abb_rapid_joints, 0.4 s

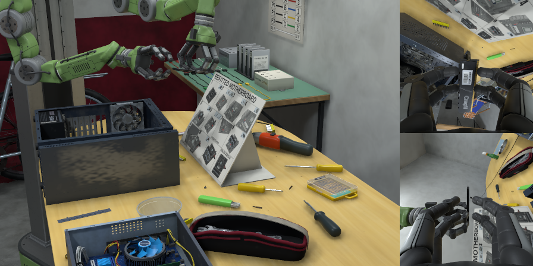R joints -32 -12 14 106 103 44 32, 592 -46 363, 100 -3 0, -1 -29 -96, 22, tips 19 -19 147, 18 19 146, -18 19 147, -18 -19 147. L joints -10 48 25 37 148 134 -34, 671 12 335, 1 -29 -96, 100 -1 1, 29, tips 18 25 130, 18 -20 130, -18 -21 131, -18 22 130. Torso joints 801. Base. Camera 1823 -1287 759, -62 71 -34, 76 65 -2
T_ROB_R: MoveAbsJ [-32.2,-12.5,13.7,106.5,102.5,43.7,32.2], vmax, fine, tool0;
T_ROB_R: g_MoveTo 21.6;
T_ROB_R: Set_thumb [18.9,-18.9,146.9];
T_ROB_R: Set_index [18.4,18.7,146.3];
T_ROB_R: Set_middle [-18.4,18.9,146.7];
T_ROB_R: Set_ring [-18.4,-18.9,146.6];
T_ROB_L: MoveAbsJ [-10.5,48.0,24.6,37.3,147.8,133.5,-34.1], vmax, fine, tool0;
T_ROB_L: g_MoveTo 28.6;
T_ROB_L: Set_thumb [18.2,24.5,129.6];
T_ROB_L: Set_index [18.4,-20.1,130.3];
T_ROB_L: Set_middle [-18.4,-21.0,130.5];
T_ROB_L: Set_ring [-18.4,22.0,130.5];
Set_torso [800.6];
Set_base [0.0,0.0,0.0];

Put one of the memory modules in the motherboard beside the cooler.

T_ROB_R: MoveAbsJ [-32.3,-12.4,13.7,106.4,102.4,43.8,32.3], vmax, fine, tool0;
T_ROB_R: g_MoveTo 21.7;
T_ROB_R: Set_thumb [18.9,-19.0,146.4];
T_ROB_R: Set_index [18.4,18.8,146.3];
T_ROB_R: Set_middle [-18.4,19.2,146.2];
T_ROB_R: Set_ring [-18.4,-19.2,146.4];
T_ROB_L: MoveAbsJ [-10.4,47.9,24.7,37.4,147.8,133.6,-34.2], vmax, fine, tool0;
T_ROB_L: g_MoveTo 13.7;
T_ROB_L: Set_thumb [18.2,23.3,128.9];
T_ROB_L: Set_index [18.4,-18.0,129.8];
T_ROB_L: Set_middle [-18.4,-17.1,128.7];
T_ROB_L: Set_ring [-18.4,16.5,127.8];
Set_base [1.7,-12.6,0.0];
